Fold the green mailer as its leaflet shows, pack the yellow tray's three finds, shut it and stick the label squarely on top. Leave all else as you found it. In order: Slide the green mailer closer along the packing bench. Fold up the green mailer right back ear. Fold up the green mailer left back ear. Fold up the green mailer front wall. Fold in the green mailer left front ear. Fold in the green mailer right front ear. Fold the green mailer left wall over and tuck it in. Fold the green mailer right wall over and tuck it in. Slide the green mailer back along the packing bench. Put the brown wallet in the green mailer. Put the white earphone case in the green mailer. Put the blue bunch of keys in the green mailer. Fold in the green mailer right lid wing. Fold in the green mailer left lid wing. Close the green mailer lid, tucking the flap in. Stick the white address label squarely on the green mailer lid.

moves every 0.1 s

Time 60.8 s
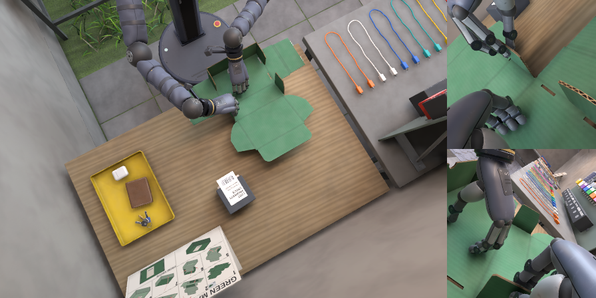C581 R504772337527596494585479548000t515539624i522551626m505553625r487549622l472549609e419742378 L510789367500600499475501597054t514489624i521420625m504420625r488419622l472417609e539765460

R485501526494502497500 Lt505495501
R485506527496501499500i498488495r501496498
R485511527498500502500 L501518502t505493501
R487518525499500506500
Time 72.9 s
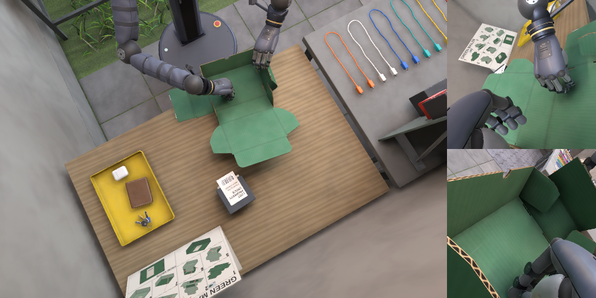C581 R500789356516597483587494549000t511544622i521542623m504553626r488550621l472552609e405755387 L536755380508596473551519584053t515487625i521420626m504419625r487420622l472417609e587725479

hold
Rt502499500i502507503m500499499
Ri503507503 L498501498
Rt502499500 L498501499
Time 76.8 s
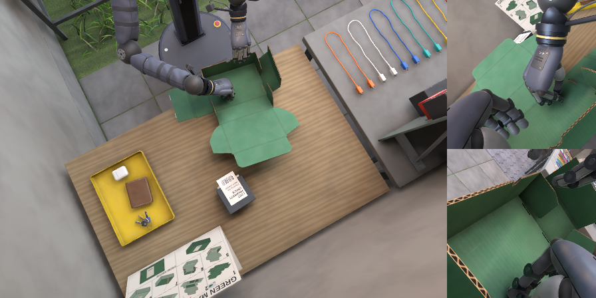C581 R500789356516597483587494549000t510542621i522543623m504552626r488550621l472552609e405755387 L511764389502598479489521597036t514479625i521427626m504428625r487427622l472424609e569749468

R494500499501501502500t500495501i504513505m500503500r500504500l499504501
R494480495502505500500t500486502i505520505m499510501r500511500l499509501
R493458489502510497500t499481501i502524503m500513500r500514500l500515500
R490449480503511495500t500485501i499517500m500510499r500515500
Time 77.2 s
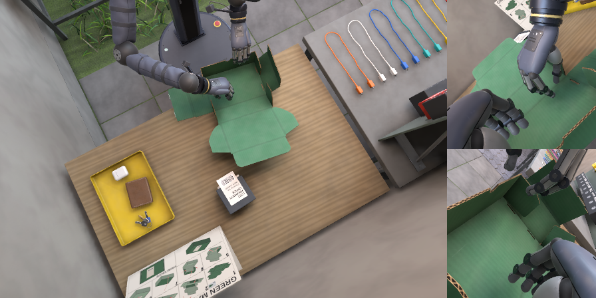C581 R497777353516597484591492540022t510526623i526565628m504562626r488563621l472565609e402752386 L511764389502598480489520597036t514479625i521427626m504428625r487427622l472424609e568749468

R486454473504509494500t502492500i498510499m500509499l500508500 L498500497501500500500t501504500i500497500m500497500r500497500l500497500
R483463462504506494500t502498501i498504499m500506500l500506500 L490501476505501500500t501508500i500492500m500492500r500492500l500493500
R482474457504503494500t502503501i498498499m500501500r500499500l500501500 L482502453509503500500i500493500e477488455
R485495464504502495500t502504501i498497499m500499500 L478505441511503501500e469483448
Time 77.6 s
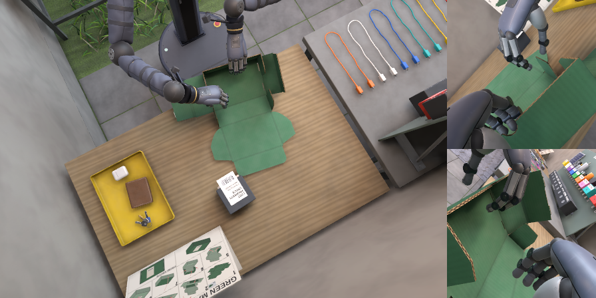C581 R490763337524596488593481532030t512523624i523570626m504568625r488569621l472571609e401746381 L506765376501599489491511599050t515486625i521420626m504420625r487420622l472418609e563747458

R490515478t502504500i498495499m500496500r500497500l500496500 L479511444511503501500
R496526492t502500500i499498500m500499500r500497500 L486529462507502501500
R500528499500500500500t501504499i499496499m500499499r500494500l500494500 L494548479503501500500t502487500
R501522498t501502500i499497500m500497500r500497500l500496500 L501558487500500500500t501476500
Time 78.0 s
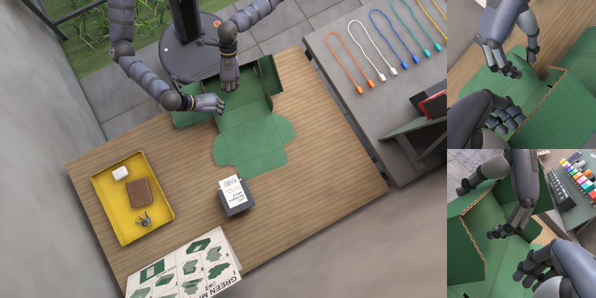C581 R488773335525596489593479531023t514527624i522565625m504566625r488564621l472565609e401747382 L500777364500600500494500600065t517500624i521420626m504420625r487419622l472418609e552745447

Rt501503500i500495500m500496500r500495500l500494500 L503552490t499473499
Rt501502501i499496500m500496500r500495500l500494500 L501540498t499489499
Rt501503501i500495500m500495500l500494500 L499528504t499500500
Rt501504500i500495500m500496500r500495500l500494500 L500519505t499504501
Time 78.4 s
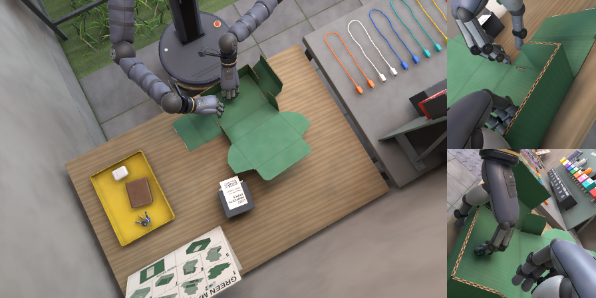C581 R488773334525596489593480531015t514530625i521560625m504560625r488558621l472558609e401748382 L500789362500600495494505600049t515482624i521419625m504418625r487419622l472418609e550751450

Rt501505500i500495500m500496500r500495500l500494500 Lt499505501
Rt501505500i500495500m500495500r500495500 Lt500506501
Rt500505500i500495500r500495500 Lt500506501i501502500
R501501499t500505500i500495500m500495500 Lt500506501m500501501
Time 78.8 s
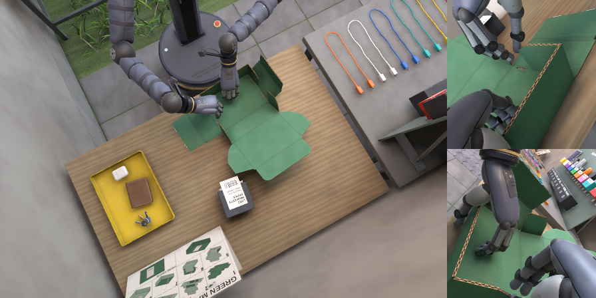C581 R488774334525596489593480531003t515536624i521554626m504555625r488552622l472553609e401748382 L500789361500600495494505600049t515483624i521420625m504419625r487419622l472418609e550752451

Rt500505500i500496500m500495500
Rt500505500 Lt499507501
Rt500505500 Lt499508501
R500501498t501507498i499496498m500498499
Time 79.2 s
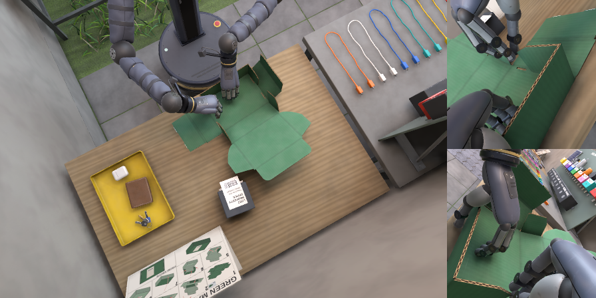C581 R489774334525596489593480531000t515540625i521551626m504550625r488551622l472553609e401748382 L500789361500600496494504600049t515484624i521420625m504420625r487419622l472418609e550752450

Rt502512496i499493497m500497499 Lt500509501
Rt502512495i499493497 Lm501500502
Rt501504499i500496499m500499500 Lt500510501i501500501
Rt501502499i500497499
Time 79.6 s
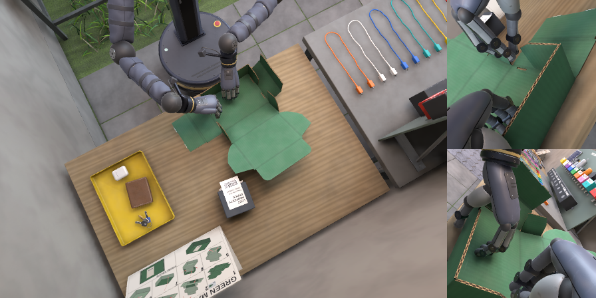C581 R488774334525596489593480531000t514542624i521551626m504550625r488551622l472553609e401748382 L500789361500600496494504600049t515484625i521421626m504421625r487419622l472418609e550751450

Lt499510500
Lt499511500i500499500m500499501
Rt501504499 Li500498500m500498501
R500492498t501503499i499498499m500500499r500501500l500501500 L500513504503498500500t500499500i500503500m500501500r500502500l500502500e500501500
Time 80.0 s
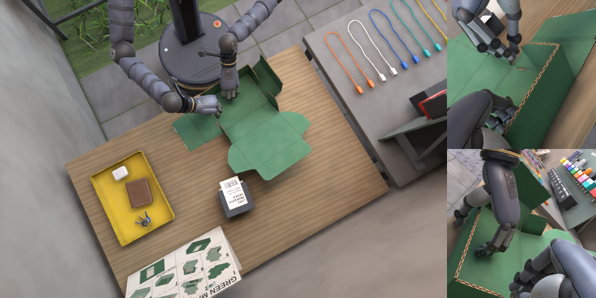C581 R488773334525596490593480531000t515541624i521551626m504549625r488551622l472553609e401748382 L500789361500600496494504600052t515487625i521420626m504420625r487419622l472418609e550752450

R500476498t501500500i499501500m500503500r500503500l500503500 L501503503503494500500t500492499i500505499m500503500
R501463498t501494500i500509501m500509500r500508500l500507500 L504499506503486500500t501483497i500510498m500506499r500506500l500505500
R500459499t500484500i500515500m500514500r500516501l500515500 L510498514502477500500t502475495i499514498m500508499
R508467503499498500500t500482500i500517499m500517500r500512500 L514498520501471500500t502475494i499514498m500509499r500507500l500507500
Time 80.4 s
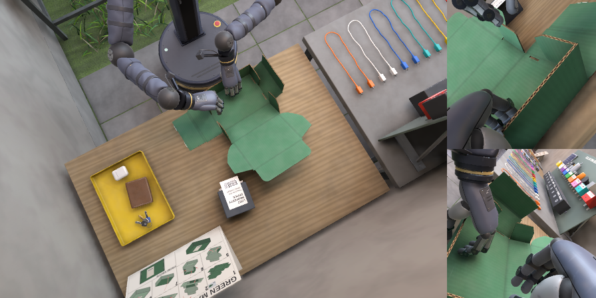C581 R488759334525596489593480531015t515531624i521562626m504561625r488563622l472564610e401744379 L503789365500600498469502595022t516466621i521433624m504427624r487425622l472423609e548753450

R522483507499493499500i500512499m500513500r500508500 L516499522501469500500t502481494i500512498m500509499
R525497507499492499500r500507500l500507500 L512500516501476500500t501488496i500510498m500509499r500509500l500509500
R514501503 L507500507500488500500t500493498i500508498m500508499r500509500l500509500
R503501500500499500500 Lt500493498i500508498m500506499r500508500l501508500
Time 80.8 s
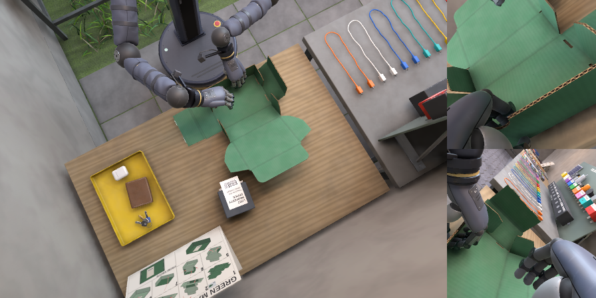C581 R496756336526596490590479539034t515522624i521571625m504571625r488571622l472573610e408741377 L507789370500600498444501583001t517455619i521441623m504438623r487436622l472434610e545757453

Lt501492497i500509498m500505499r500506500l501505500
Lt501490496r501505499l500504500
Lt501489495i499510497l500503500
Lt502487495i499510497m500504500r500504498l500503500
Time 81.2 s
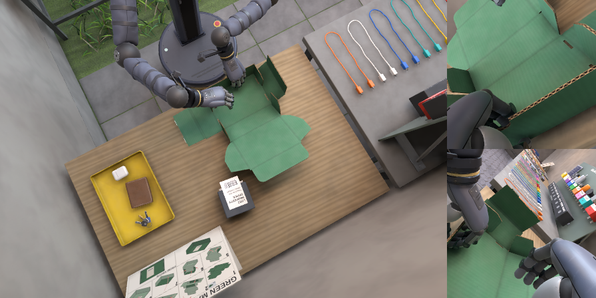C581 R496756336526596491590479539034t515522624i521571625m504571625r488572622l472574610e408741377 L507788370500600498445501583000t517455619i521442624m504439623r488438622l472438610e545757452

Lr500503499
L500500501t502486494i500511497m500505499l500502499
R499499502 L501499502t502484493i500512496m500505498l500502499
Lm501506498
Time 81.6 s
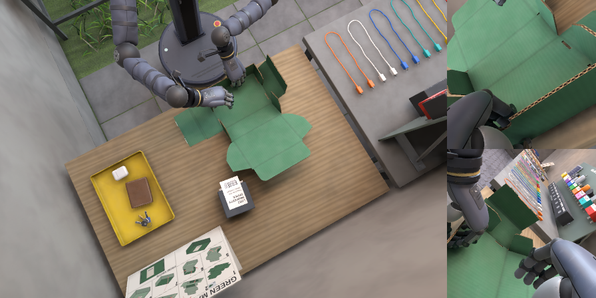C581 R496756336526596490590479539034t515522624i521571625m504571625r488572622l472574610e408741377 L507788371500600498445502583000t517455620i521443624m504441624r488439622l472440609e545757453

L501500502t502483492i499513495
hold
Lt502482492m500506498
hold
R501500501 L500500502
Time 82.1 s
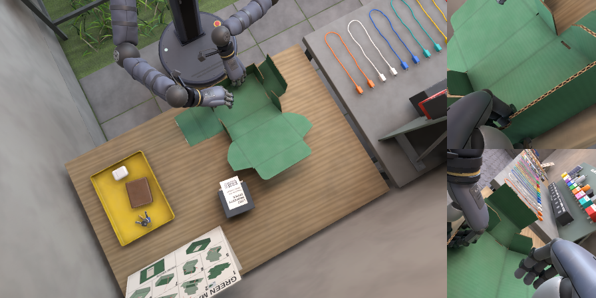C581 R496756336526596491590479539034t515522624i521571625m504571625r488572622l472574610e408742377 L507788371500600498445502583000t517455621i521443625m504441625r488440622l472440609e546757453

R502500501500499500500 L501500506t502481491i499514495m500507498l501500500
R505500501500498500500 L503500514e508500507
R507500502499497500500 L505500522501500500500i499516494m500507497r500501500
R509500503499497500500 L507500527
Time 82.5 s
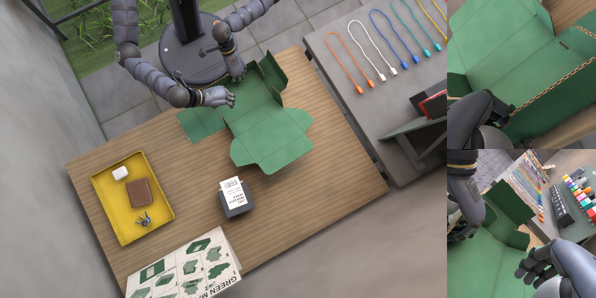C581 R497756336527596491589479541034t515522624i521571625m504571625r488572622l472574610e410741377 L508788375501600498445502583000t517455621i521442625m504441625r488440622l473440609e549757456

R510500503500497500500 L507501531500501500500
R510500503500497499500 L506500531t503481490
R510500503499497499500 L506500528501501500500
R508499502499497500500 L505500522
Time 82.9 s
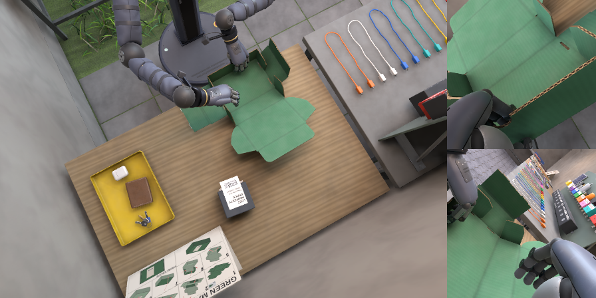C581 R502756338528596491587479545034t515522624i521571625m504571625r488572622l472574610e413741376 L511788389501600498446502584000t517455621i522443625m504441625r488440622l473440609e555760465

R505499501 L503501516
R502500501500499500500 L501500509
L500500503
R500500500
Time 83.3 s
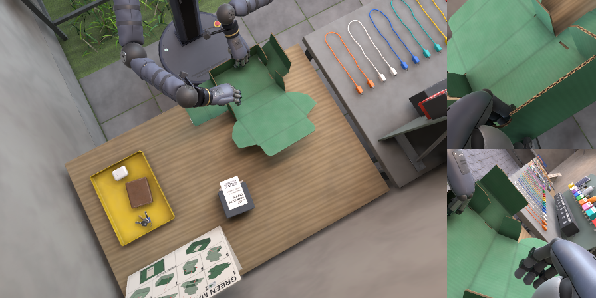C581 R503756338528596492586479547034t515522624i521571625m504571625r488572622l472574610e415740376 L512788394501600499446501584000t517455621i522443625m504441625r488440622l473440609e556760468

hold
hold
hold
R503514500500498500500t500503500i500498500m500498500r500497500l500498500 Lt503480489i498516493m501507497
R506528499500497500500t500505500m500499500
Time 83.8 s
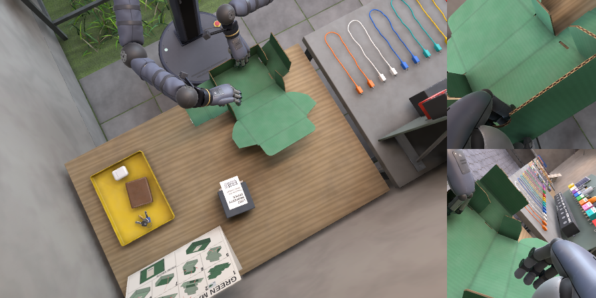C581 R504758338528596492585479548033t515522624i521571625m504571625r488571622l472573610e415740376 L512788394501600499446501584000t517455621i522443625m504441625r488440622l473440609e556760468

R505531500501497500500t500502500i500498500m500498500
R502524500t500504499i500498500r500496500l500495500 Lm500507497r500500501
R500521500500500500500t500502500i500498500m500498500l500497500
R499520500t500503500i500496500m500496500l500497500
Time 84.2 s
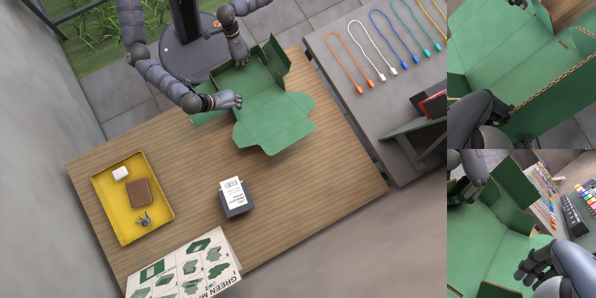C581 R505769338528596493584479550026t515527624i521568625m504569625r488566622l472569610e417744379 L512788393501600499446501584000t517455621i521443625m505441625r488439623l473440609e556760468

R500512500t500499500i500499500m500499500 Lt503481490r500506498
Rt500506499i500497499m500499500
R500500500t500501500i500499500m500498500
Rt500503500i500498500m500499500r500496500l500496500
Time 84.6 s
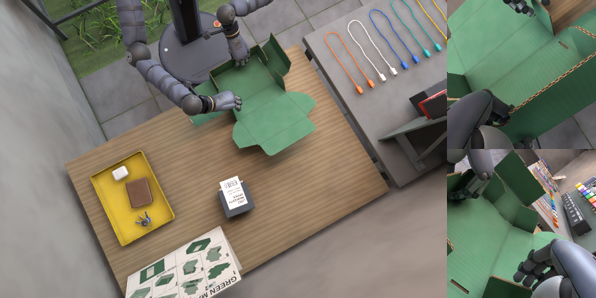C581 R505773338528596493584479550020t515530623i521565625m504566625r488566622l472568610e417745379 L512788393501600499446501584000t517455621i521443625m504441625r487441622l473440609e556760468

Rt500499501i500500501m500498501
Rt500502501i500497501m500496501r500494500l500494500
Rt500503500i500496500m500495500r500494500l500494500
Rt500504500i500494500m500494500r500494499l500494500
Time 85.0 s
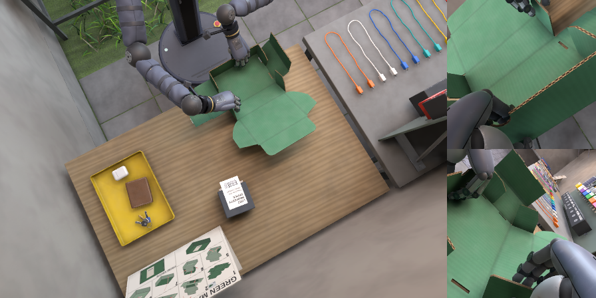C581 R505773338528596493584479550015t515532624i521562626m504562626r488559622l472561610e417745379 L512788393501600499446501584000t517455621i521443625m504441625r487441622l473440609e556760468

Rt500504500i500494500m500494500r500494499l500494500
Rt500504500i500495500m500495500r500494500l500494500 Lr501503499
Rt500504500i500494499m500494499
Rt500502500i500494500m500494500r500499500
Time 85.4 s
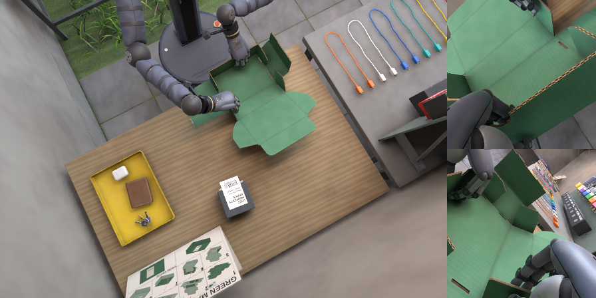C581 R505772338528596493584479550004t515535624i521555625m504555625r487553622l472554610e417745379 L512788393501600499446501584000t518455621i521443625m504441625r488441622l473440609e556760468

Rt500505498i500498499m500499499r500498499l500498499
Rt501512496i500495498m500499499r500497499
Rt502518493i499493496m501497497r501497498l500499500
Rt502518493r501496498
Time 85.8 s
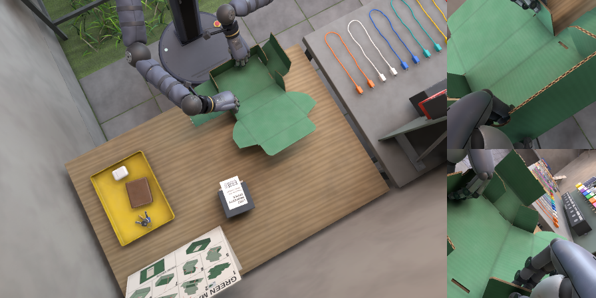C581 R505773338528596493584479550000t515538624i521552625m504553625r487553622l472552609e417745379 L512788393501600499446501584000t518455621i521443625m504441625r488441622l473440609e556760468

Ri499492497m501495498r501495498l500499500 Lt503480489i499517493r500502500
Rm500495498r500496498
Ri500491496l500499500
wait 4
R500499500
hold
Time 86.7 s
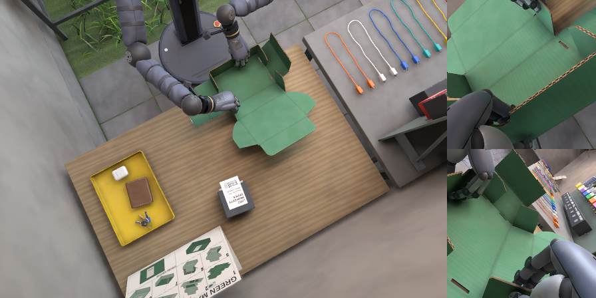C581 R505773338528596493584479550000t515538623i521551624m504553625r487553622l472551609e417745379 L512788393501600499446501584000t518455621i522443625m504442625r488441623l473440609e556760468

hold
Lt502479489i497518492
hold
Lt501489495i500509496m500504498r500501500
Lt501500500i503501500m501500500r500501500
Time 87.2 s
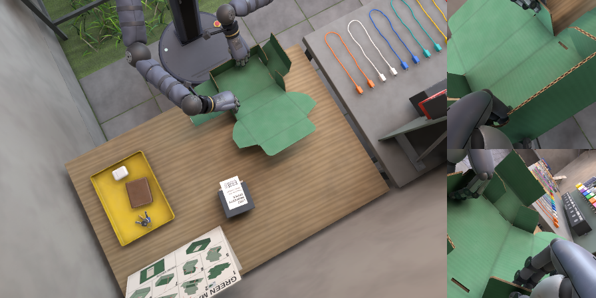C581 R505772338528596493584479550000t515538623i521551624m504553625r487553622l472551609e417745379 L512788393501600499446501584000t516455621i519443625m504441625r487440623l473440609e556760468

Lt502501500i503499500m500498500r500499500l500498500
Lt501502500i501497500m500497500r500497500l500497500
Lt501503500i501496500m500496500r500496499l500495500
Lt499510501i501492500m500493500r500492499l500492500
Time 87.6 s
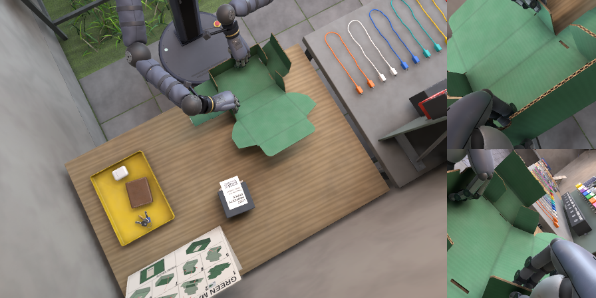C581 R505772338528596493584479550000t515539623i521551624m504552625r487553621l472551609e417745379 L512788393501600499446501584005t518458621i522439625m505438625r487438623l473437609e556760468

Lt498517502i500488500m500489500r500491499l500490500
Lt498516502i499491500r500491499l499491500
Lt499511502m499495500
Lt499506501
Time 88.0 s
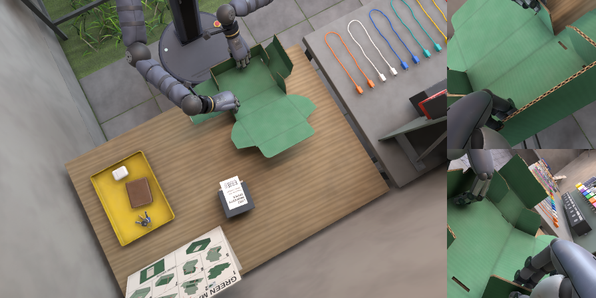C581 R505772338528596493584479550000t516539623i521551624m504552625r487553621l472551609e417745379 L512788393501600499446501584033t516476624i522428625m504427625r487427622l473426609e556760468

Ll500499500
hold
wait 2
L500497500
L500491500
